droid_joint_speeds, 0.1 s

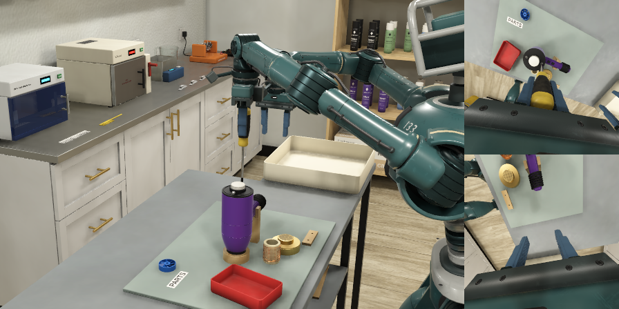R joints 113 47 -102 90 -75 95 -43, 494 -258 1113, 0 -1 -100, 100 -8 0, 52. L joints 119 -1 -106 53 -58 96 56, 523 -15 1185, 0 1 -100, 9 -100 -1, 29. Torso joints 430. Base. Camera 143 1372 1622, 27 -90 -33, -96 -29 2

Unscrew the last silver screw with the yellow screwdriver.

[0.00, 0.00, 0.00, 0.00, 0.00, 0.00, 0.00, 0.52, -0.13, 0.05, 0.27, 0.06, -0.26, 0.09, -2.06, 0.99, 0.001, 0.000, 0.000, 0.00]
